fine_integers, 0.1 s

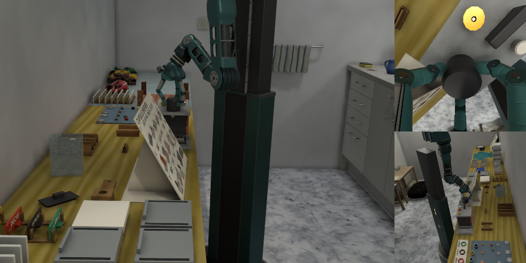R 81 -209 196, 0 0 -100, -81 58 0, 51, tips 0 -32 152, 30 17 152, -30 18 152. Base. Camera 1470 1144 620, -72 -63 -27, -67 75 3
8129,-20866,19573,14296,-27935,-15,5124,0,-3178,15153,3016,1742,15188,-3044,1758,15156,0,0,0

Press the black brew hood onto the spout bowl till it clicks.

8215,-20827,19719,14308,-27954,12,5162,0,-3225,15119,3116,1742,15188,-3113,1739,15123,-21,1,-1
